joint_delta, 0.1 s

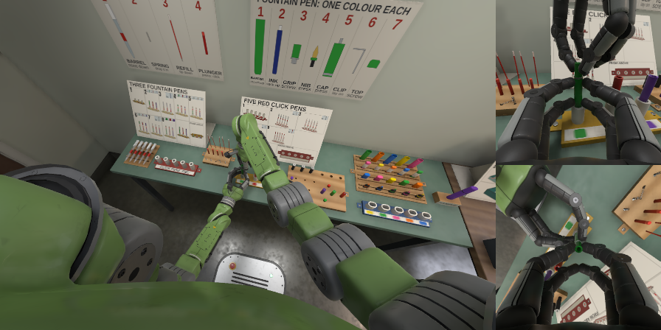R joints -35 37 10 47 141 115 138, 536 122 101, 0 0 -100, 79 62 0, 6, tips 19 -10 146, 18 12 146, -18 7 144, -18 -5 144. L joints -7 -16 4 69 -11 37 82, 517 137 54, 99 -15 -2, -15 -99 0, 8, tips 18 12 145, 18 -12 145, -18 -12 146, -18 12 146. Torso joints 801. Base. Camera 99 16 835, 51 11 -86, 22 -98 0

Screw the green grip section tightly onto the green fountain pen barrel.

R499487494530490519710494t500504498i500493498m500496498r500504499 L500501500499500500499492t500497499i500508497m500507497r500491496 B500500500
